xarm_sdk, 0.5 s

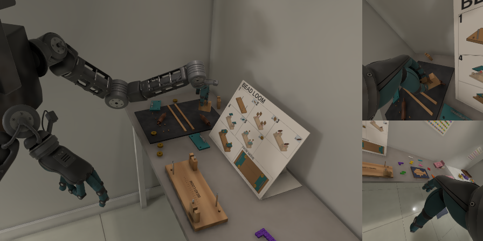R 433 -155 298, 0 0 -100, 100 0 0, 96, tips 15 -12 123, 24 105 124, 6 106 125, -10 40 66. L 516 598 158, -1 1 -100, 8 -100 -2, 11, tips 15 -33 125, 25 -59 126, 6 -61 125, -11 -43 56. Base. Camera 836 -563 866, -28 78 -56, 94 35 0
right.set_servo_cartesian([432.5, -154.7, 297.6, -180.0, 0.1, 90.0])
right.set_gripper_position(850)
right.move_thumb(15.0, -12.3, 123.0)
right.move_index(23.7, 105.4, 124.3)
right.move_middle(6.1, 106.3, 125.3)
right.move_ring(-10.2, 40.0, 66.4)
left.set_servo_cartesian([516.4, 597.6, 157.5, -179.1, 0.6, 4.8])
left.set_gripper_position(102)
left.move_thumb(14.9, -33.4, 124.9)
left.move_index(24.6, -59.2, 125.5)
left.move_middle(6.2, -60.5, 124.7)
left.move_ring(-10.8, -43.0, 55.8)
base.move(0.0, 0.0, 0.0)

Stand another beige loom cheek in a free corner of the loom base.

right.set_servo_cartesian([432.5, -154.6, 297.6, -180.0, 0.0, 90.0])
right.move_thumb(14.9, -12.0, 123.1)
right.move_index(23.1, 105.6, 124.3)
right.move_middle(5.9, 106.3, 125.3)
right.move_ring(-10.2, 40.0, 66.3)
left.set_servo_cartesian([565.3, 481.4, 156.7, -179.5, 0.9, -8.1])
left.set_gripper_position(0)
left.move_thumb(17.0, -45.8, 120.8)
left.move_index(22.8, -52.9, 123.6)
left.move_middle(6.2, -56.5, 122.7)
base.move(0.1, 0.1, 0.0)
